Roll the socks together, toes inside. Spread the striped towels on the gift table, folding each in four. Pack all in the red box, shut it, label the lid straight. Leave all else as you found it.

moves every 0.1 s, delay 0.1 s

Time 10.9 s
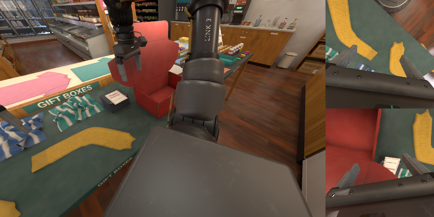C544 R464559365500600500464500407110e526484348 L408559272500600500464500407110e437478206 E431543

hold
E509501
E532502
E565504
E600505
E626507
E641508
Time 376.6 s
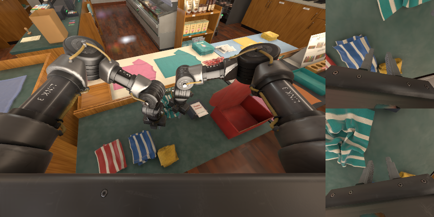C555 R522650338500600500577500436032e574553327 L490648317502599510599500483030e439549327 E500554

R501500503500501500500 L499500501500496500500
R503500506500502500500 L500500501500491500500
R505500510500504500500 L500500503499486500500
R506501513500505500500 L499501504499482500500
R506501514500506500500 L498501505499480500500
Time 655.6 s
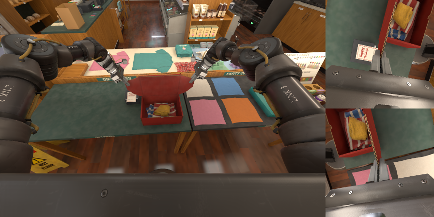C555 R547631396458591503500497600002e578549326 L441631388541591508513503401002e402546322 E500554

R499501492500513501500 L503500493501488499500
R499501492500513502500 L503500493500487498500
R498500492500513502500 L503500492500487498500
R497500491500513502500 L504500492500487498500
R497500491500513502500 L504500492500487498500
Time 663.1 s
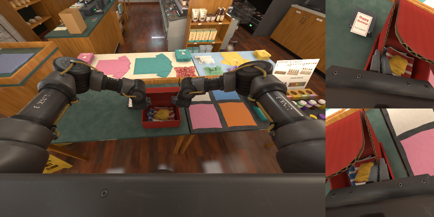C555 R527653370502577563600504492002e580566325 L464653366490577563598496521002e420563325 E500554

R499508493507499500500 L502508493507501501500
R499508493507499500500 L502508493507500501500
R499509492508499501500 L501508493507501501500
R500509493507499500500 L501508493507501501500
R500509493507499500500 L501508493507501501500
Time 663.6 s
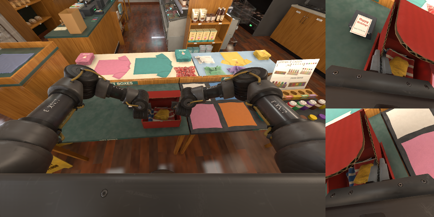C555 R527657367502568573600506493002e580572323 L464657362489568572598494520002e423570325 E500554

R499507494505499500500 L502507495505501501500
R500506495504499500500 L502505496504501501500
hold
hold
R499501499
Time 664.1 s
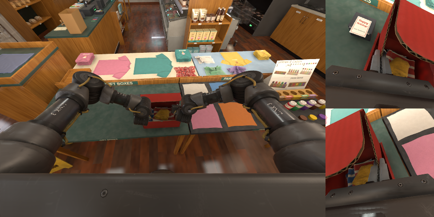C555 R527659365501562578600506493002e580575323 L465660361489562577598493520002e426576323 E500554

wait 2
Re506504497
Re519518490
Re527529483
Re530534480
R499501499e527532479
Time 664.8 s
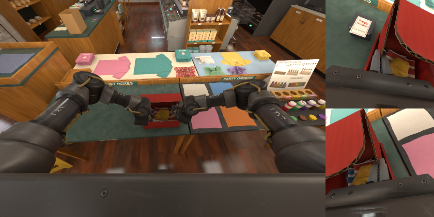C555 R527660365502562578600506493002e586582320 L465660361489562577598493519002e426576323 E500554

Re523531478
Re519529478
Re515527479
Re512527479
Re509526479
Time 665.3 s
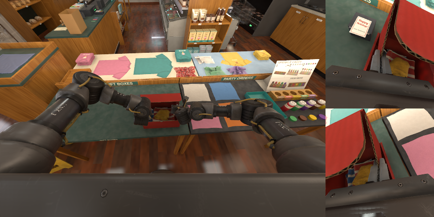C555 R527660365502562578600506493002e596597309 L465661361489562577598493519002e426576323 E500554

Re506526479
Re503526479
Re501527478
Re498528477
Re494529476
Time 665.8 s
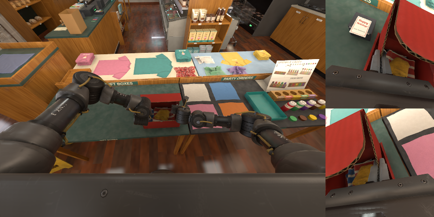C555 R527660365502562578600506493002e599608300 L465660361489562577598493520002e426576323 E500554

Re491529475
Re488530474
Re484531472
Re481531470
R498502498500499500500e482525474 L501501499500501500500
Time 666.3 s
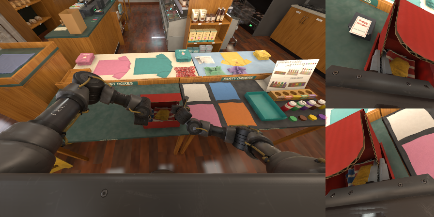C555 R527660365501562578600506493002e594622289 L465660361489562577598493520002e426576323 E500554

R499504497501499500500e490515484 L501502498502501500500
R499506496503499500500 L501504497503501500500
R499508495504499500500 L501506496505501501500
R499509495505499500500 L501507496506501501500e501519493
R499510494506499500500 L501508495506501501500e499521492
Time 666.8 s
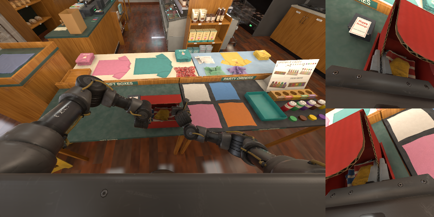C555 R527662364501558582600507493002e590627283 L465662360489558581598493519002e426580322 E500554

R499510494506499500500 L501508495506501501500e498521492
R499510494506499500500 L501508495506501501500e499519493
R499510495506499500500 L501508496506500501500e501517494
R499510495505499500500 L501508496506500501500e504513496
R499510495505499500500 L501508496506500501500e507511495
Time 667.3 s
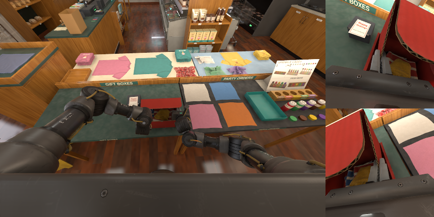C555 R527666362501548588599509494002e589629281 L465666358488548587598491518002e426590318 E500554

R499511496505499500500 L501509496506501501500e508509496
R499511496506499500500 L501509497506501501500e509510496
R499511496506499500500 L501509497506501501500e510510496
R499510496505499500500 L501508497505501501500
R499511496505499500500 L501509497505501501500
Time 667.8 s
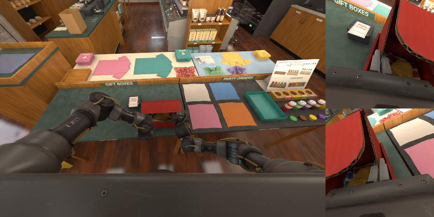C555 R528670361500537593599510496002e586632278 L465671356488537592598490517002e430596316 E500554

R499511497505499500500 L501509498506500501500
R499511497505499500500 L501509498506500501500
R499510497504500500500 L501508499505501501500
R499508497503500499500 L501506499504501501500
R498506498502499499500 L501504499
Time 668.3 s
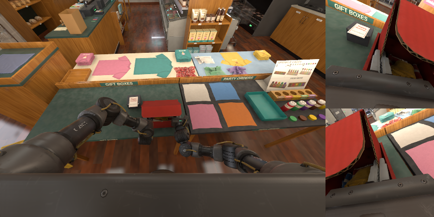C555 R528674360500526596599511497002e583635274 L465675355488527596598489516002e435601313 E500554

R498504499500499499500
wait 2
R499503499
R499503499499499499534
hold
L501500500
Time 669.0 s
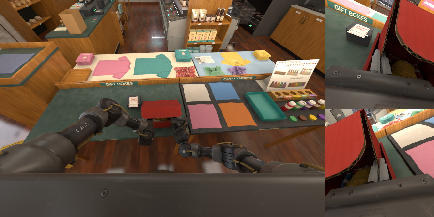C555 R528675360500525597599512497002e581635274 L465676355488525596598489516002e436603312 E500554

hold
L500501500500500500500
hold
hold
hold
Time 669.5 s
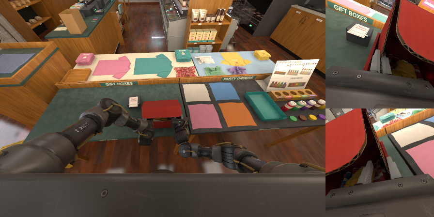C555 R527675360500526597599511497036e581635274 L465676355488525596598489515002e436602312 E500554

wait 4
R500497489
R500495477
R499493468e507508480
R501491470500499500500e509509474
R510491479498494498500e527502478
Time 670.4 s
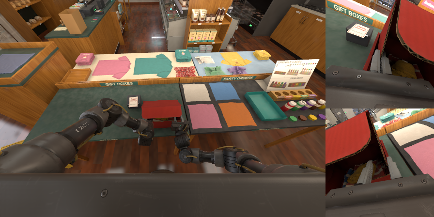C555 R527673351499526597599511498036e583637270 L465675355488525596598489515002e436602312 E500554

R521492490496489495500e547489491
R534493497495486494500
R541494499495485494500
R539493500495485495500
R530492501494485495500 L500500500
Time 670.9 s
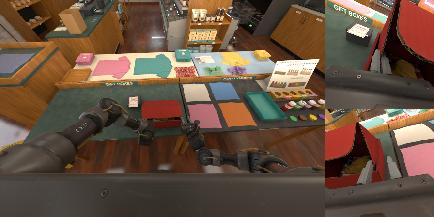C555 R538670346485533593599504514036e606630265 L465675355488525596598489515002e436602312 E500554

R518491505491487495500
R510491512488490495500
R505489522486492495500
R503488528486492495500
R502486531486492495500
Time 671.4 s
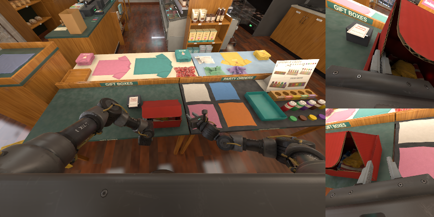C555 R547665350471548583594500533036e626611273 L465675355488526596598489515002e436602312 E500554

R502487530485492494500
R499486527484495494500
R497486523484500494500
R491486520484502493500
R487485519484503493500e467474546
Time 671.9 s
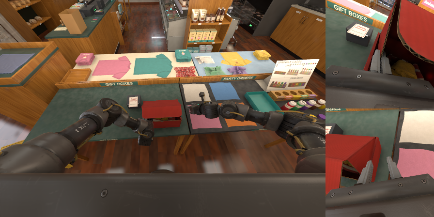C555 R547658365470571564591501541036e625595290 L465675355488526596598489515002e436602312 E500554

R482484519484503493500
R480484517485503493500
R482487513487503494500
R486490509490503495500
R492495504
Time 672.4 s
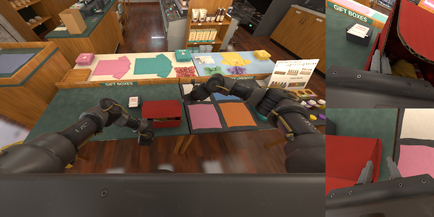C555 R539651372481587546593500537036e608584310 L465676355488525596598489515002e437602312 E500554

hold
hold
hold
hold
R491496502498501500534
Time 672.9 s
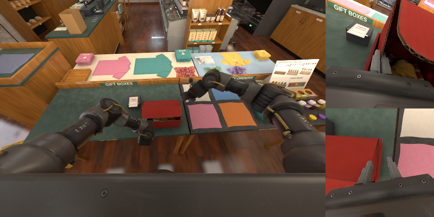C555 R537651373483588544593500536036e603582313 L465676355488526596598489515002e436602312 E500554

R483492503496503499500
R473488505494506498500
R468489506492508497500
R465492506491508497500e447479521
R466495506491508497500e445473519
